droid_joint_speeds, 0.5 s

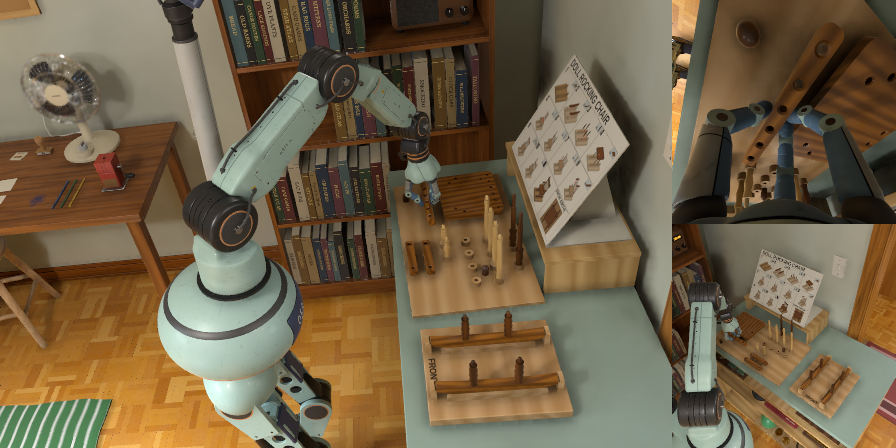R joints -43 53 87 -15 32 53, 443 397 47, 14 1 -99, 99 4 14, 11, tips 0 -23 147, 7 6 145, -5 6 146. Torso joints 320. Base. Camera 379 -1042 1165, -11 77 -63, 99 2 -15

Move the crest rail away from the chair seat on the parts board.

[-0.07, -0.06, -0.12, 0.14, 0.23, -0.07, 1.00, 0.000, 0.000, 0.000, 0.001, -0.004, -0.002, -0.002, 0.000, 0.000, 0.000, 0.000, 0.000, 0.000]
